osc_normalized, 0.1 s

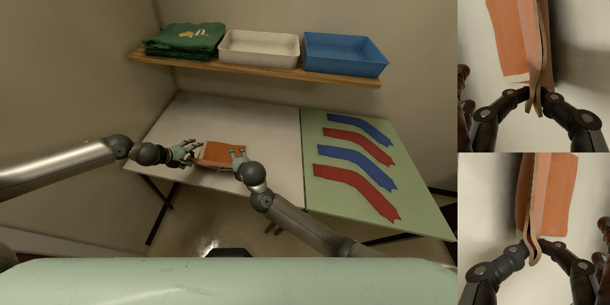R 499 -34 876, 60 15 -78, 79 6 61, 1, tips 0 -10 145, 23 78 145, 0 9 147, -23 77 145. L 544 173 878, 49 -38 -78, -69 38 -62, 0, tips 0 10 145, 23 -78 145, 0 -8 147, -23 -78 145. Base. Head 0 53. Camera 128 1 1467, 61 0 -80, 0 -100 0

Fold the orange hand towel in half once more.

[0.046, -0.010, 0.010, 0.011, 0.028, -0.019, 1.00, 0.000, 0.000, 0.000, 0.000, 0.000, 0.000, 0.000, 0.000, 0.000, 0.000, 0.000, 0.000, 0.040, -0.008, 0.014, 0.014, 0.027, 0.028, 1.00, 0.000, 0.000, 0.000, 0.000, 0.000, 0.000, 0.000, 0.000, 0.000, 0.000, 0.000, 0.000, 0.000, 0.000, 0.000, 0.000, 0.000]
